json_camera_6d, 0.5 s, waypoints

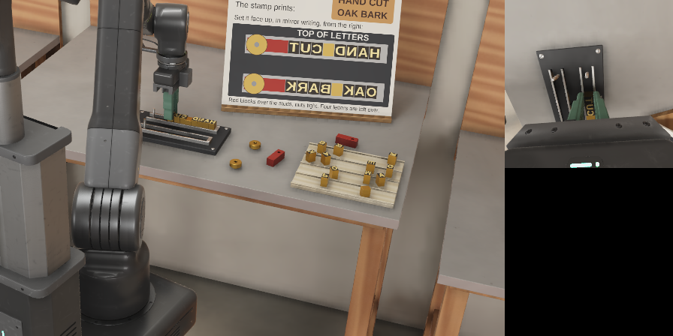R -190 -130 1954, -7 86 51, 27 -48 84, 17. Camera 1800, 7 -85 -52
{"arm": {"position": [-0.190, -0.130, 1.954], "rotation": [-0.961, -0.196, 0.198, 0.269, -0.479, 0.835], "gripper": 0.017}}

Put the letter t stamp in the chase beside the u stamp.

{"arm": {"position": [-0.188, -0.127, 1.955], "rotation": [-0.961, -0.196, 0.198, 0.270, -0.480, 0.835], "gripper": 0.032}}
